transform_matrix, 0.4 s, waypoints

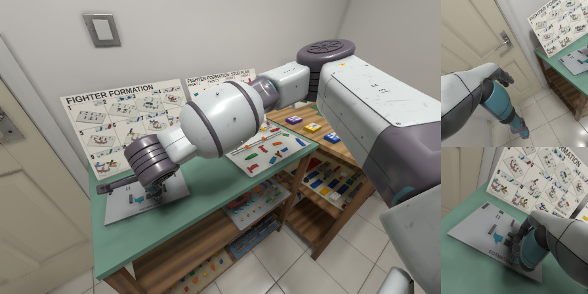R 656 -71 12, 1 1 -100, 99 -14 1, 0, tips 24 49 132, 28 64 134, 9 54 84. L 540 345 244, 0 0 -100, -100 0 0, 119, tips 22 14 152, 30 -130 154, 6 -130 154. Base. Head -34 36. Camera 249 -49 448, 68 -45 -58, -55 -83 0
right matrix: 0.142 0.990 0.010 0.656 0.990 -0.142 0.005 -0.071 0.006 0.009 -1.000 0.012; gripper: 0.000; thumb: 0.024 0.049 0.132; index: 0.028 0.064 0.134; middle: 0.009 0.054 0.084
left matrix: 0.000 -1.000 0.000 0.540 -1.000 0.000 0.000 0.345 0.000 0.000 -1.000 0.244; gripper: 0.119; thumb: 0.022 0.014 0.152; index: 0.030 -0.130 0.154; middle: 0.006 -0.130 0.154
base: 0.000 0.000 0.000
head: -0.587 0.623

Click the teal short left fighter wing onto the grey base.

right matrix: 0.140 0.990 0.002 0.654 0.990 -0.140 0.002 -0.071 0.002 0.002 -1.000 0.009; thumb: 0.025 0.055 0.130; index: 0.029 0.059 0.132; middle: 0.009 0.055 0.079
left matrix: 0.000 -1.000 -0.001 0.541 -1.000 0.000 -0.001 0.345 0.001 0.001 -1.000 0.244
head: -0.585 0.624
